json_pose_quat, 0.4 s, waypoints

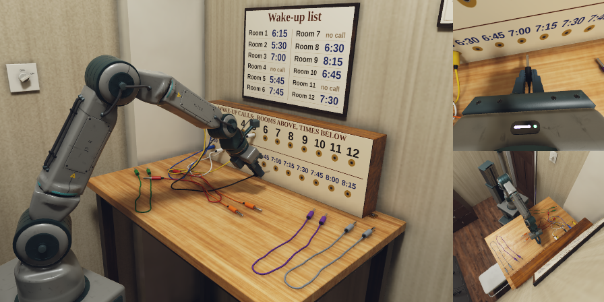R 636 -266 71, 59 -27 -76, -40 -91 1, 13. Camera -378 -719 497, 83 47 -31, 49 -87 2
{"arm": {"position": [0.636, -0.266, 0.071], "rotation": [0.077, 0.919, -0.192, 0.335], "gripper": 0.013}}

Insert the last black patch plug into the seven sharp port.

{"arm": {"position": [0.656, -0.273, 0.068], "rotation": [0.058, 0.927, -0.148, 0.339], "gripper": 0.000}}
